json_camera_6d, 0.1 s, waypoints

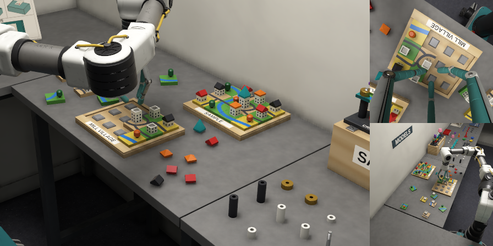R -139 -70 1671, -2 88 48, -63 -38 68, 33, tips 0 -22 199, 21 11 200, -19 11 199. Base. Camera 833, 1 -88 -48
{"arm": {"position": [-0.139, -0.070, 1.671], "rotation": [-0.778, 0.291, -0.557, -0.628, -0.383, 0.677], "gripper": 0.033, "thumb": [0.000, -0.022, 0.199], "index": [0.021, 0.011, 0.200], "middle": [-0.019, 0.011, 0.199]}, "base": [0.000, 0.000, 0.000]}

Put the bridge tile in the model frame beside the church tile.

{"arm": {"position": [-0.162, -0.136, 1.760], "rotation": [-0.775, 0.293, -0.559, -0.631, -0.381, 0.676], "gripper": 0.035, "thumb": [0.000, -0.024, 0.199], "index": [0.021, 0.012, 0.200], "middle": [-0.020, 0.011, 0.199]}, "base": [0.000, 0.000, 0.000]}
